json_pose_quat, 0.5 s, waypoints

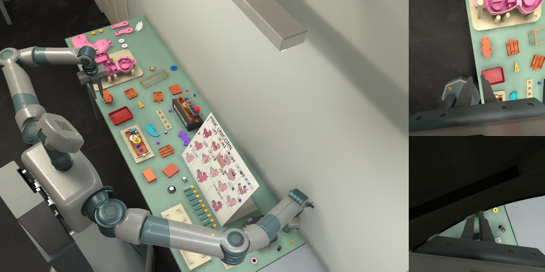R 657 -642 830, 3 -6 -100, -71 -71 2, 13. L 437 432 966, 0 0 -100, 97 -26 0, 24. Base. Camera -102 -816 2421, 42 40 -81, 72 -69 4
{"right": {"position": [0.657, -0.642, 0.830], "rotation": [0.021, 0.923, -0.383, 0.027], "gripper": 0.013}, "left": {"position": [0.437, 0.432, 0.966], "rotation": [0.002, 0.794, 0.608, 0.000], "gripper": 0.024}, "base": [0.000, 0.000, 0.000]}

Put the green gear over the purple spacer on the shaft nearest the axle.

{"right": {"position": [0.616, -0.623, 0.927], "rotation": [0.020, 0.914, -0.405, 0.026], "gripper": 0.000}, "left": {"position": [0.437, 0.433, 0.967]}}
